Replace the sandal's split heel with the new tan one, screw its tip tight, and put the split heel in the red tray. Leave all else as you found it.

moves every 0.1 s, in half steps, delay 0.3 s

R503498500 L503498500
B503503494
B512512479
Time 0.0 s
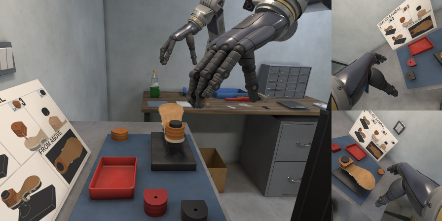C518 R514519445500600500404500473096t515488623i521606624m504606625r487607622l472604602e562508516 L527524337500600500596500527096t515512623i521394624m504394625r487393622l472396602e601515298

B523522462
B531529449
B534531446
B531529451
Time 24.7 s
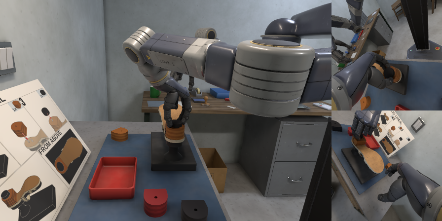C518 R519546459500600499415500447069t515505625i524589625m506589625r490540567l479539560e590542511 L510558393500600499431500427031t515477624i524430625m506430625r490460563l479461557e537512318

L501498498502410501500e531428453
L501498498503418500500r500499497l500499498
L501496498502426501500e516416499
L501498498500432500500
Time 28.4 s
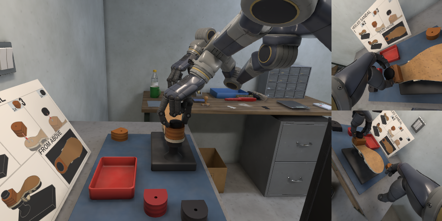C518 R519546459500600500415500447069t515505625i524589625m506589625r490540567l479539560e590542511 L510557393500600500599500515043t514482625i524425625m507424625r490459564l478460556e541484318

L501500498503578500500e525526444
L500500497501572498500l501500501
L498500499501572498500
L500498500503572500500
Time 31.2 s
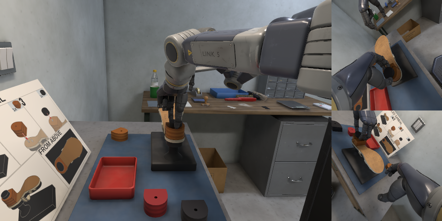C518 R520546459500600500415500447069t515505625i524589625m506589625r490540567l479539560e590542511 L510557393500600499521499402030t514476624i524431625m506431626r490460561l480461555e547501298

L506496499500430500500e487490525
L503498500502426501500r499499499l500499499e474530526
L503496500500420503500e466536542
L503496500499408502500
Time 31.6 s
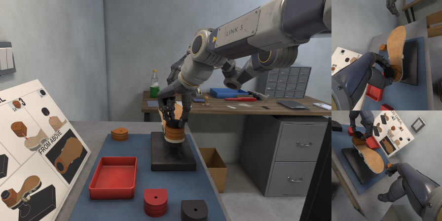C518 R519546459500600500415500447069t515505625i524589625m506589625r490540567l479539560e590542511 L510557393500600499568499427030t515476624i524431625m506431626r491459557l479460552e549485300

L502496501500398500500r500498499l500499499e460496594
L500496500499392502500
L501496498497390500500e473494611
L501496498498388499500e483498608
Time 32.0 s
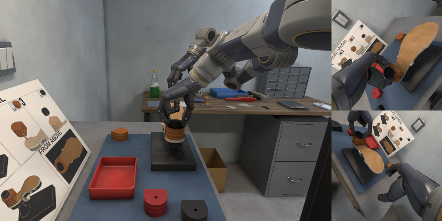C518 R519546458500600500415500447069t515505625i524589625m506589625r490540567l479539560e590542511 L510558393501600501599499489030t515476624i524431625m506432625r490459557l479459551e540490315

L501496498497388500500e492494602
L502496497497390500500e502482597
L502496497497390500500e511474589
L501496498500388500500e513484578
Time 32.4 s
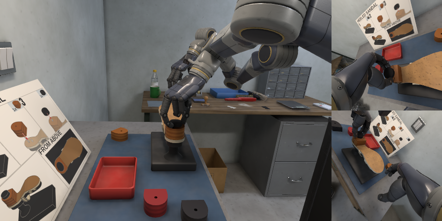C518 R520546459500600500415500447069t515505625i524589625m506589625r490540567l479539560e590542511 L510558393500600501575499566030t514477624i524432625m506432625r490457556l478458551e536489337

L501494498500406500500e510498556
L501494498500450500500
L501494498501484498500
hold
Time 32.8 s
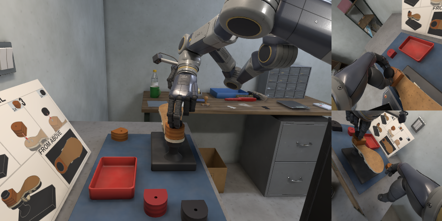C518 R520547459500600500415500447069t515505625i524589625m506589625r490540567l479539560e590542511 L510558393500600500512500599029t514477624i524432625m506432625r490457556l478458551e538485351

L502496497500500500500
hold
hold
Lt503491499i499504499m500504499
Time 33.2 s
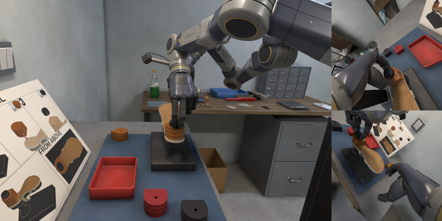C518 R519546459500600500415500447069t515505625i524589625m506589625r490540567l479539560e590542511 L510557393500600500490500599030t514477624i524432625m506432625r490457556l478458551e538486354

L501494498500502500500t500498500i500501500m500501500
L501496498500504500500t500501500i500499500m500499500
L501496498500512500500t500502500i500498500m500498500
L501498498500550500500t500503500i500497500m500497500e505478486
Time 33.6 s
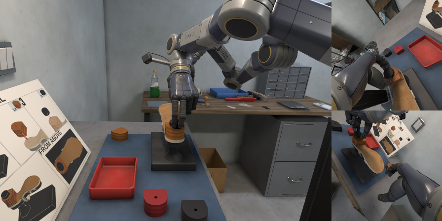C518 R519546459500600500415500447069t515505625i524589625m506589625r490540567l479539560e590542511 L510557393500600500490500600031t514477624i524431625m506432626r490457556l478458551e538486354

L504498498500588500500t501505500i500495500m500494500r500501501l500501501
L505500496500606500500t501503500m500494499r500501502
L504500498500610500500i500497500m500497499r500502506l500501504e502480431
L504500498500608500500t501500500r500501504l500501504e498502413
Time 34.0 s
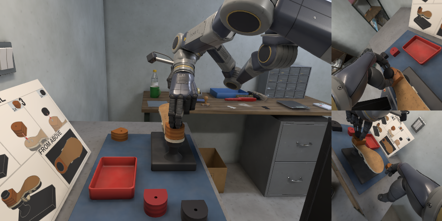C518 R519547459500600500415500447069t515505625i524589625m506589625r490540567l479539560e590542511 L510557393500600500517500599037t513480625i524428626m506428626r490457556l478458551e539484352

L502500497500608500500l501501506e497524397
L501500498500608500500r500502503
L501498498500608500500r500502503l501501504
L504498498501608498500r500501503l500500502e530510391
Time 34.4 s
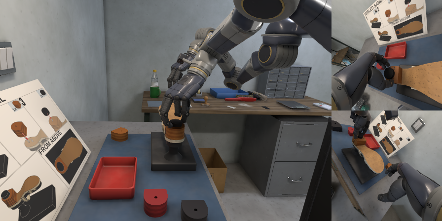C518 R520546459500600499415500447069t515505625i524589625m506589625r490540567l479539560e590542511 L510557393500600500589500545043t515483625i524425626m506424625r490459561l478460556e539481331

L504498498501604498500r500500502
L502498497503590500500e531520421
L501500498503578500500r500499501
L501500498501570498500r500499501
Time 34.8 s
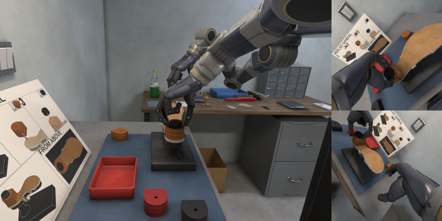C518 R519546459500600500415500447069t515505625i524589625m506589625r490540567l479539560e590542511 L510557393500600499597499475043t515483625i524425626m506424625r490461564l479461559e543483314

L500500497503568500500
L500500497503568500500e502552477
L501500498500568500500
L501498498500574500500e486570502
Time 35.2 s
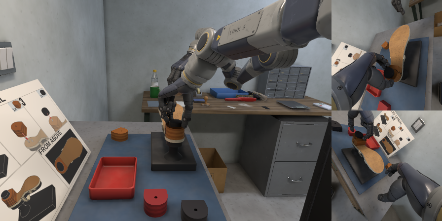C518 R519546459500600500415500447069t515505625i524589625m506589625r490540567l479539560e590542511 L511557393500600499566499425043t515483625i524425626m506424625r490460566l479461559e548488300

L503500500500582500500
L503500500500590500500e470560542
L501500498500600500500e462538564
L500498500502606501500
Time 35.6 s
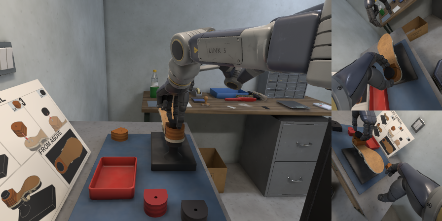C518 R519546459500600500415500447069t515505625i524589625m506589625r490540567l479539560e590542511 L510557393501600500518500402043t515483625i524425626m506424625r490460566l479461559e547501297

L502498501500610503500e457504602
L503500500499610502500
L504498498497610500500e472482622
L504498498497600500500
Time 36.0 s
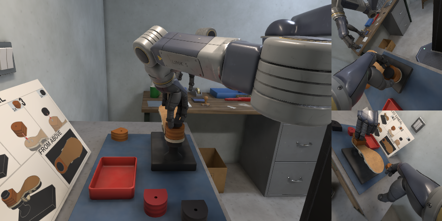C518 R519546459500600500415500447069t515505625i524589625m506589625r490540567l479539560e590542511 L510557393500600501436501423043t515483625i524425626m506424625r490460566l479461559e538511315

L501498498499560502500e495498570
Le499512526
Lt500498500i500502500m500501500e499520512
Lt500494500i500506500m500505500
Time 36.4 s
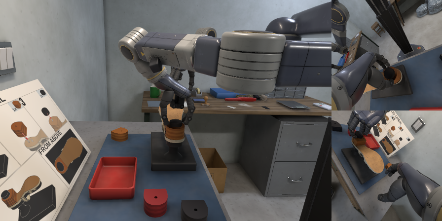C518 R520547459500600499415500447069t515505625i524589625m506589625r490540567l479539560e590542511 L510557394501600501402501479043t515483625i524425626m506424625r490460566l479461559e534509336

hold
L503498500499498502500t500495500i500506500m500505500
L503498500t500498500i500501500m500505500
L502498497499498502500t500500499m500505500
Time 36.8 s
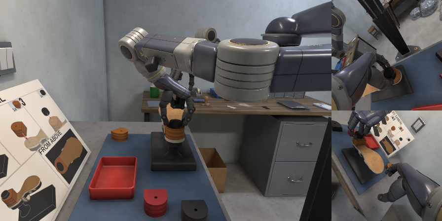C518 R519546458500600500415500447069t515505625i524589625m506589625r490540567l479539560e590542511 L510557393501600501402501480037t515479625i524428626m506427625r490460566l479461559e534512336

L502498497500496500500t500494499i499504499m500501499
L502498497500464500500t501488497i499507498m500503498r500500497l500500498
L502500497500420500500t501488498l501500497
L502500497502396501500m500504499r500500497e521528395
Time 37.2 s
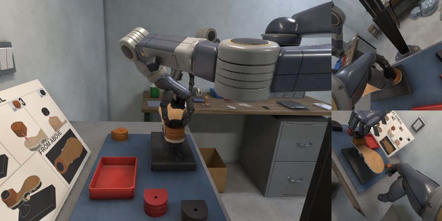C518 R520546459500600500415500447069t515505625i524589625m506589625r490540567l479539560e590542511 L510557393500600500402500478034t515479624i524429626m506430626r490460566l479461559e534512336

L502498497502390501500t502488498i499507499m500505499r500500497l501499497
L502498497500390500500t502487497i499508498m500506498
L501498498500390500500t503487497i498509498m500507498r500500497l500500498
L503498500502396501500r500500497l500500498
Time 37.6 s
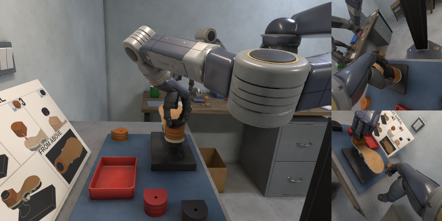C518 R519547459500600500415500447069t515505625i524589625m506589625r490540567l479539560e590542511 L510557393500600499432499427031t514476624i524430625m506429625r490460563l479461557e536516321

L504498498503404502500l500500498
L502496497502408501500r499499498l500499498e523468457
L501498498503414500500
L503498500502418501500e501470496
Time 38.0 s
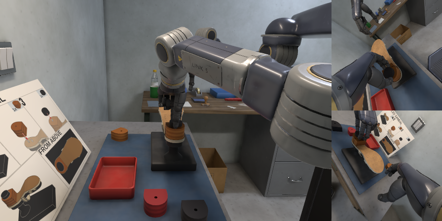C518 R519546459500600500415500447069t515505625i524589625m506589625r490540567l479539560e590542511 L510557393500600499514499401031t515476624i524430625m506430625r491460559l479460553e546518299

L503498500500416500500r500499499l500499499
L501498498500416500500
L501498498500414500500
L501498498500404500500r500499499l500500499
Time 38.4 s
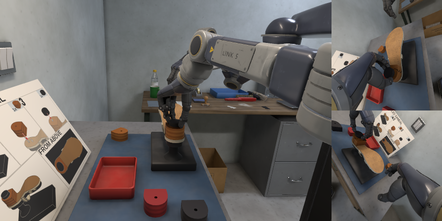C518 R519546459500600500415500447069t515505625i524589625m506589625r490540567l479539560e590542511 L510557393500600500570500429031t515476624i524430625m506430625r490459557l478459552e546511298

L501498498500394500500e457482592
L501498498502390501500
L501498498499388502500e468478607
L501498498498388499500e480442611
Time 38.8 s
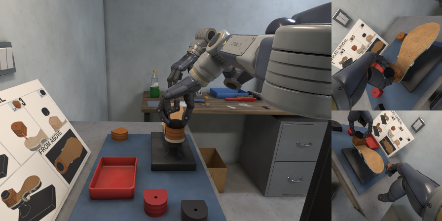C518 R520546459500600500415500447069t515505625i524589625m506589625r490540567l479539560e590542511 L510557393501600500598499482031t515476624i524430625m506430625r490458556l478458551e541508307

L501498498498390499500e494424606
L502498497497390500500e505428597
L502498497498388499500e513438592
L502498497500388500500e518450582
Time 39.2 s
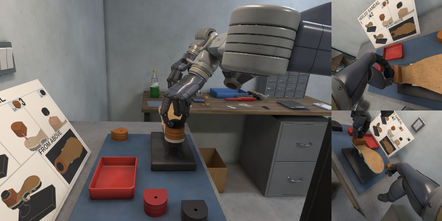C518 R519546459500600500415500447069t515505625i524589625m506589625r490540567l479539560e590542511 L510557393500600500579499561031t515477624i524431625m506431625r490458556l478458551e535502329

L502496497500396500500e519466570
L502496497500436500500
L501496498501478498500i500507498r500499500e504496515
L502498497501496498500
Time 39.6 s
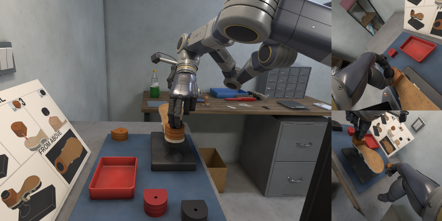C518 R519547459500600500415500447069t515505625i524589625m506589625r490540567l479539560e590542511 L510557393500600499500501600031t515477624i524431625m506431625r490458556l478458551e538487352

hold
Lt502489498i499505499m500504499
Lt500496500i499502500m500501500
L502496497500502500500t500501500i500499500m500499500
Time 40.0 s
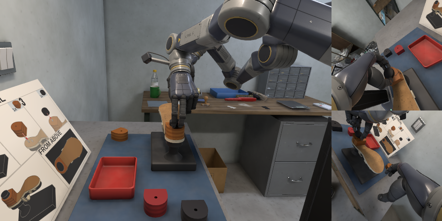C518 R519546459500600500415500447069t515505625i524589625m506589625r490540567l479539560e590542511 L510557393500600500490500600031t515477624i525431625m506431625r490457556l478458551e538486354

L502498497502504501500t500502500i500498500m500498500
L501498498502512501500t500503500i500497500m500497500
L501498498500548500500t500503500i500496500m500496500
L503500500500588500500t500503500e509462470
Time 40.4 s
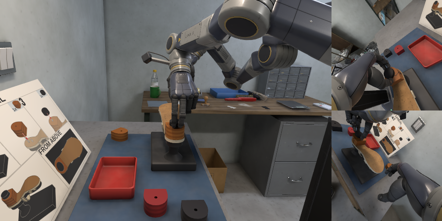C518 R519546459500600500415500447069t515505625i524589625m506589625r490540567l479539560e590542511 L510557393500600500491500600034t514479625i524430625m506430625r490457556l478458551e538486354

L504500498500604500500t501501500i500497500m500497500r500502503l500501504
L505498496500606500500r500501503l500501503e502480431
L504498498500608500500i499499500r500502506l501502506e495508411
L501500498500608500500l500500503e493528395
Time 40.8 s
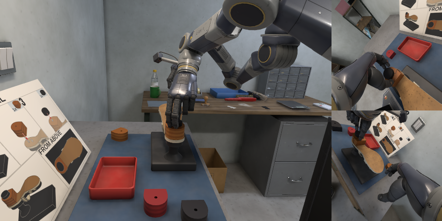C518 R519546459500600499415500447069t515505625i524589625m506589625r490540567l479539560e590542511 L510557393500600500545500589042t514482624i524426625m506425625r490457557l478459552e540479347

L501500498500606500500r500500502l500500503
L501498498502606501500r500500502l500500502
L504498498503608500500r500500502e532508393
L504500498501606498500
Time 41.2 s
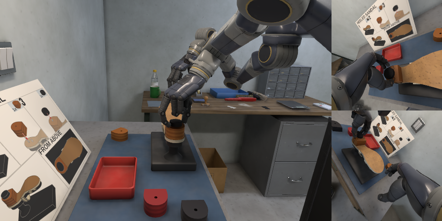C518 R519546459500600500415500447069t515505625i524589625m506589625r490540567l479539560e590542511 L510557393500600499596500528042t515482624i524425625m506424625r490459562l478460557e540482326

L502498497500592500500r500500502l501500501e530520423
L501500498503578500500
L501500498503572500500
L500498497503570500500l500501501
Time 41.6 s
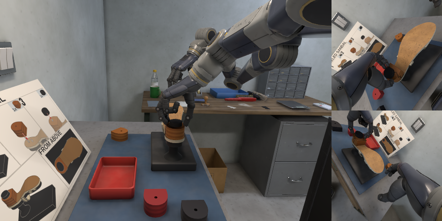C518 R520546459500600500415500447069t515505625i524589625m506589625r490540567l479539560e590542511 L511557393500600499588499452042t515482624i523425625m506424625r490459564l478460559e546485305

L500500497501568498500r500501501e502552477
L501500498500570500500e494554491
L501500498500576500500
L501500498500580500500e480570518
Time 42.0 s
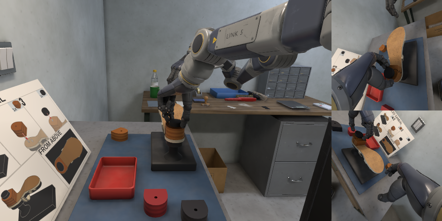C518 R519546459500600500415500447069t515505625i524589625m506589625r490540567l479539560e590542511 L510557393500600500551500414042t515482624i523425625m506424625r490460566l479461560e548494297

L503500500500586500500
L503498500500598500500e465540561
L503500500500606500500
L502500501500608503500e457506599
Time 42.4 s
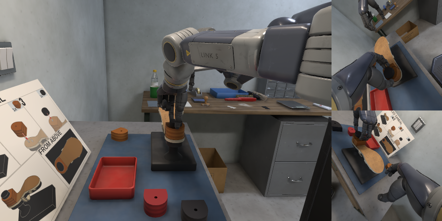C518 R519546459500600500415500447069t515505625i524589625m506589625r490540567l479539560e590542511 L510557393501600500494500400042t515482624i523425625m506424625r490460566l479461560e544508301

Re497496500 L503500500499610502500
L501498498499610502500
L503496500499590502500t500495500i500505500m500505500
L504500498497548500500
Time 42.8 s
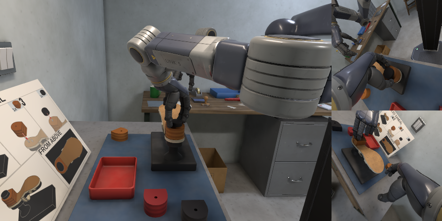C518 R519547459500600500415500447069t515505625i524589625m506589625r490540567l479539560e590542511 L510557393500600501430500428042t515482624i523425625m506424625r490460566l479461560e538511315

Lt500495500i500505500m500505500
L501500496499498502500t500501500i500505500m500505500
Lt500497500i500501500m500501500
L502498497499496502500t501492498i500503499m500503498r500499498l500499498
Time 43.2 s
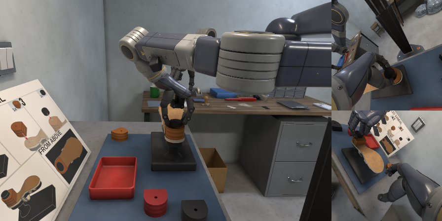C518 R519547459500600499415500447069t515505625i524589625m506589625r490540567l479539560e590542511 L510557393501600500404501473035t515479625i523429625m506429625r490460566l479461560e534509333

L501500498500480500500t501486497i499506498m500505497r500500497l501500497
L501500498500440500500t501486497m500507498r500500497l501499497e509506438
L502498497500406500500t501486497i499508498r500500497l501499497
L503498495500394500500r500500497e529510393
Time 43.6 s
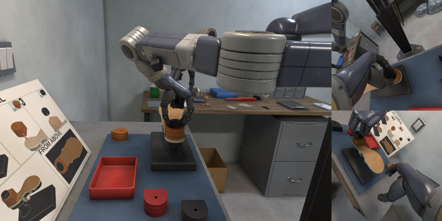C518 R519546459500600500415500447069t515505625i524589625m506589625r490540567l479539560e590541511 L510557393500600500406500466032t515477624i524430625m507430625r490460565l479461558e534509332

L502498497502392501500m499507498r500500497l500500498
L501498498502392501500r500500497l500500498e541484404
L501498498502396501500
L501496498502404501500r500499497l500499498e534438448
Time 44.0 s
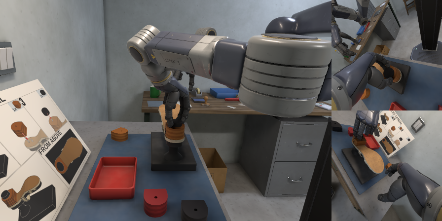C518 R520546459500600500415500447069t515505625i524589625m506589625r490540567l479539560e591541511 L510557393500600499455499411031t514476624i524430625m506430625r490460561l479460555e540511310

L501498498502412501500
L501498498502422501500e521412491
L501498498502432501500t503487497r499499499l500499498
L501498498500436500500
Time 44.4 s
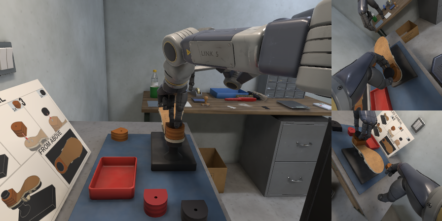C518 R519546459500600500415500447069t515505625i524589625m506589625r490540567l479539560e590542511 L510557393500600499518499402031t514476624i524430625m506430625r491459558l479459553e546503299

L504498498501434498500e498462528
L504498498501430498500t501487497r500499499e485510518
L501498498500426500500e471542521
L501498498499418502500e460554540
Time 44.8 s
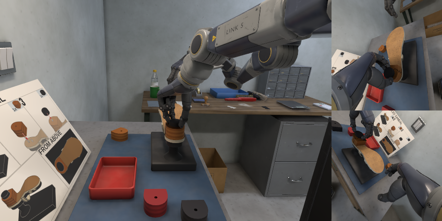C518 R520546459500600500415500447069t515505625i524589625m506589625r490540567l479539560e590542511 L510557393500600500569500428031t515476624i524430625m506431625r490458557l478458551e549483301

L501498498500404500500
L501498498500394500500
L501498498499392502500e466496608
L501498498499392502500e476490610
